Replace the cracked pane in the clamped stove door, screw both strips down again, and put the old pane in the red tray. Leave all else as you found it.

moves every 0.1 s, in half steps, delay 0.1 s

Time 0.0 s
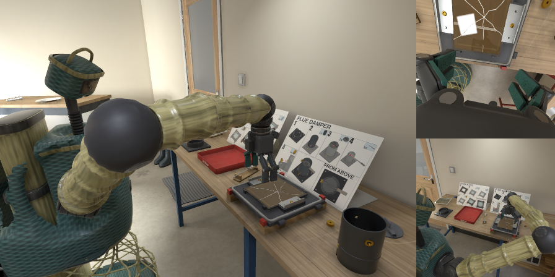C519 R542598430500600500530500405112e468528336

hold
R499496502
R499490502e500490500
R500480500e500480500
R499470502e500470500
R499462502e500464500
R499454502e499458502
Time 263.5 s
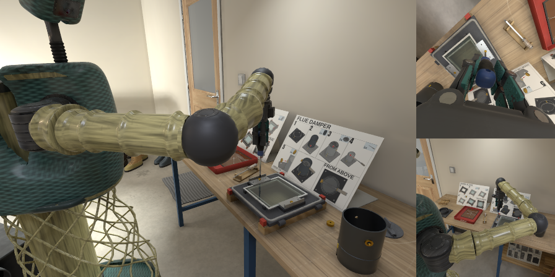C519 R551581467500600500535500594031e501539359

R499508502500464500500
R500510500e501512498
R498510499
R500508500500528500500
R500504500500570500500e502500501
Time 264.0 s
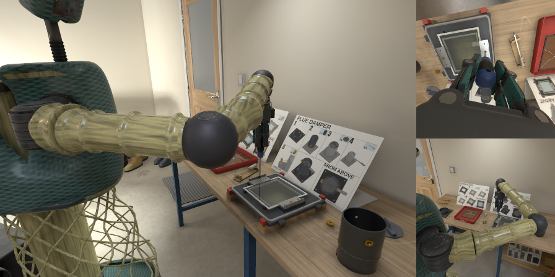C519 R551583467500600500500500600031e501540359

R502506501500596500500e500504500
R502506501500604500500e500504500
R502506501500606500500e500502500
R500506500500606500500e500502500
R500506500500606500500e500502500
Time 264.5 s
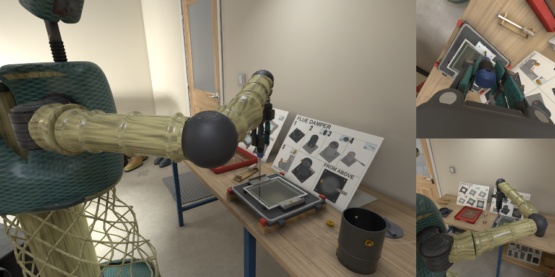C519 R551583467500600500573500568031e501540359

R500506500500608500500e500504500
R500506500500608500500e500504500
R500506500500606500500e500502500
R500506500500606500500e500502500
R500506500500606500500e500502500
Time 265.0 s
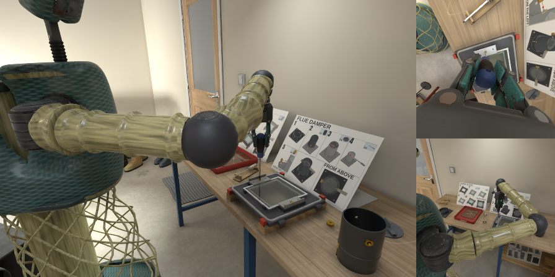C519 R551583467500600500597500477031e501540359

R500506500500606500500e502502501
R500506500500606500500e500502500
R500506500500606500500e500502500
R500506500500606500500e500502500
R500506500500606500500e500502500
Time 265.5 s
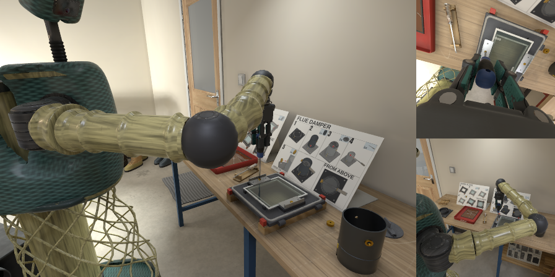C519 R551583467500600500535500406031e501540359

R500506500500606500500e500502500
R500506500500606500500e500502500
R500506500500606500500e500504500
R499506502500606500500
R499506502500608500500e501502498
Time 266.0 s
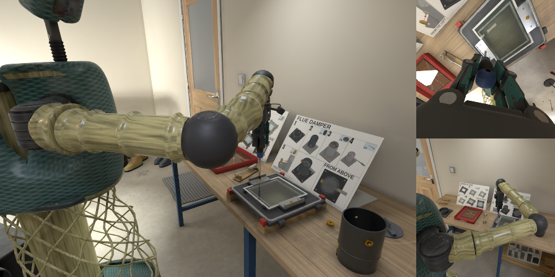C519 R551583467500600500442500419031e501540359

R499506502500608500500
R499506502500606500500e501504498
R500506500500578500500
R500506500500536500500
hold
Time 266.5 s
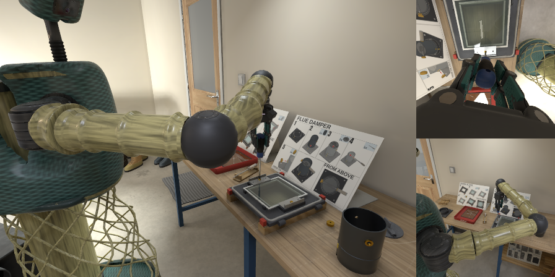C519 R551583467500600500400500496031e501539359

hold
R500496503
R502488501500494500500
R500488500500458500500e500500500
R497492500500418500500e500504500
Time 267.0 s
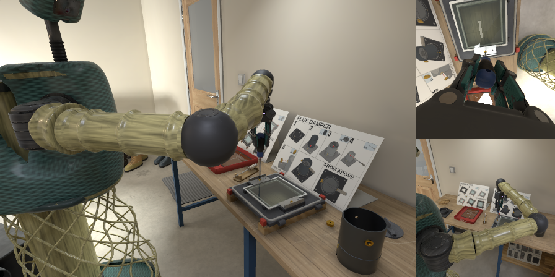C519 R551582467500600500400500498031e501538359

R500498500500402500500e500502500
R502498501500400500500e500500500
R502500501500398500500e500502500
R502500501500398500500e500504500
R500500500500396500500e500502500
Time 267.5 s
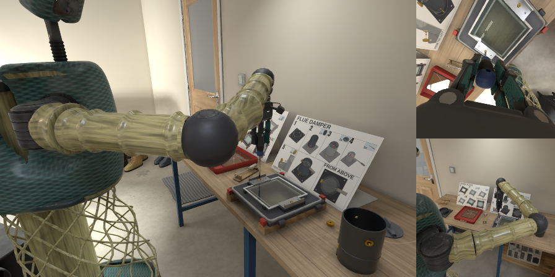C519 R551581467499600500437500423031e501539359

R500498500500396500500e500502500
R502498501501396498500
R502498501501396498500e500498500
R500498500500396500500e500504500
R499500502498396499500e500504500
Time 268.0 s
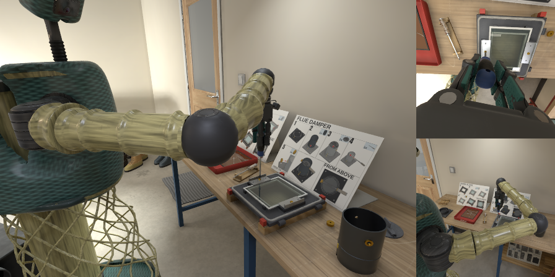C519 R552581467500600500529500404031e501539359

R500498503501396498500e500500500
R499500502500396500500e500502500
R500500500500396500500e500502500
R502500501500394500500e500502500
R502498501501394498500
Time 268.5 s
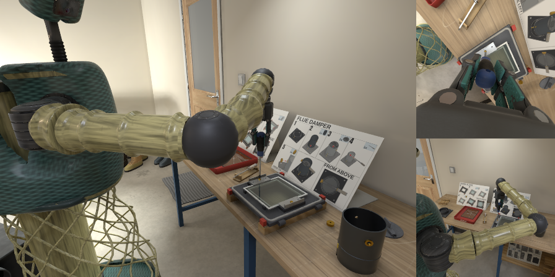C519 R551581467500600500595500470031e502540360

R499498502501396498500e502500501
R497498500500396500500e503504500
R499500502500396500500e500502500
R500498503501396498500e500500500
R499498502501396498500e500500500
